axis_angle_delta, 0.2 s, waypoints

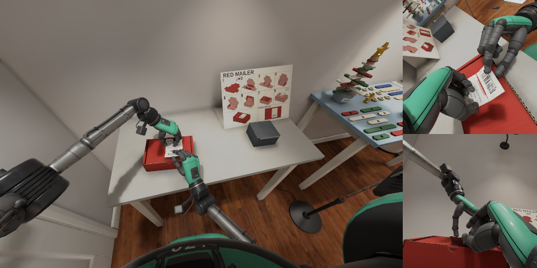R 439 49 98, 79 57 -25, 42 -20 88, 4, tips 16 33 124, 15 62 126, 6 43 74, -10 40 66, -22 39 59. L 516 69 83, -4 12 -99, -1 99 12, 22, tips 15 -28 124, 21 -65 125, 4 -65 125, -13 -67 122, -28 -68 109. Base. Head -8 46. Camera 98 -12 606, 66 -10 -75, -14 -99 1

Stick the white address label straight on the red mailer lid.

right position: -0.8 0.0 0.1; rotation: -0.08 0.96 0.28 0.3; gripper: 0.2; thumb: 0.1 0.1 0.0; index: 0.0 0.0 0.0; middle: 0.0 0.0 0.0; ring: 0.0 0.0 -0.1; little: 0.0 0.0 0.0
left position: -0.1 0.5 -1.1; rotation: 0.83 0.51 0.21 1.3; gripper: 3.0; thumb: 0.0 0.0 0.0; index: 0.0 -0.5 0.1; middle: -0.1 -1.1 0.5; little: 0.0 0.0 0.0
base: 0.0 0.0 0.0
